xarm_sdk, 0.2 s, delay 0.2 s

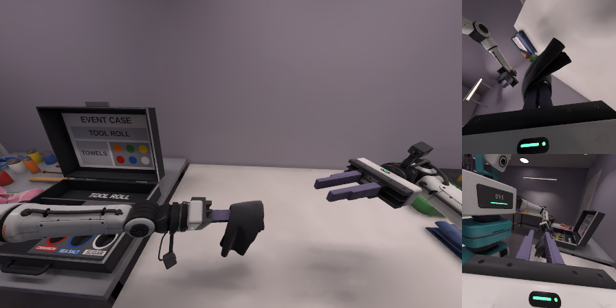R 456 -137 1153, -43 90 0, 90 43 0, 28. L 444 28 1036, 41 -88 -24, 36 40 -84, 4. Base. Head 12 30. Camera 158 19 1392, 85 18 -50, 21 -98 0
right.set_servo_cartesian([455.7, -137.1, 1152.6, -153.6, -89.9, 88.8])
right.set_gripper_position(186)
left.set_servo_cartesian([443.9, 28.3, 1035.9, -106.0, 28.8, -162.9])
left.set_gripper_position(27)
base.move(0.0, 0.0, 0.0)
head.move(12.0, 30.0)

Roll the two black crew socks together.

left.set_servo_cartesian([444.2, 27.4, 1028.3, -104.3, 12.6, -158.4])
left.set_gripper_position(3)
